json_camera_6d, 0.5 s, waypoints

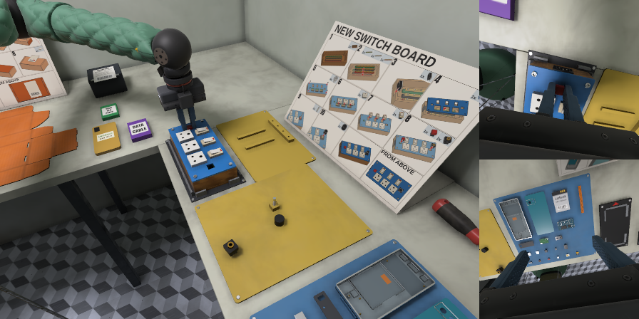R 264 152 191, 5 74 67, 42 59 -69, 110. L -142 -97 758, 5 74 67, 91 -32 28, 15. Base. Camera 489, -6 -74 -67
{"right": {"position": [0.264, 0.152, 0.191], "rotation": [0.904, -0.320, 0.282, 0.423, 0.591, -0.686], "gripper": 0.110}, "left": {"position": [-0.142, -0.097, 0.758], "rotation": [-0.421, -0.594, 0.685, 0.905, -0.321, 0.278], "gripper": 0.015}, "base": [0.000, 0.000, 0.000]}

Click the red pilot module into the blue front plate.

{"right": {"position": [0.265, 0.152, 0.192], "rotation": [0.904, -0.321, 0.281, 0.423, 0.592, -0.686], "gripper": 0.110}, "left": {"position": [-0.143, -0.101, 0.754], "rotation": [-0.418, -0.591, 0.689, 0.907, -0.318, 0.277], "gripper": 0.030}, "base": [0.000, 0.000, 0.000]}
